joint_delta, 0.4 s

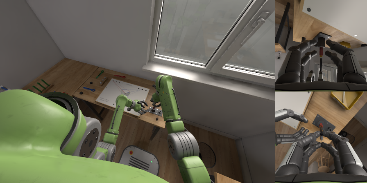R joints -28 -6 74 39 129 136 -148, 484 18 160, 0 0 -100, 58 -81 0, 1, tips 19 -7 146, 18 10 147, -18 4 145, -18 -5 145. L joints 9 -22 25 98 72 -100 -126, 459 93 75, 36 -61 -71, 86 51 0, 24, tips 18 20 147, 18 -20 147, -18 -20 147, -18 20 147. Torso joints 768. Base. Camera 101 28 805, 55 21 -81, 36 -93 0

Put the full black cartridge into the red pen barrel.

R502496495505505493503499t500530480i499455464m500460467r500539468 L500500500500500500500501t500500500i500500500m500500500r500499500
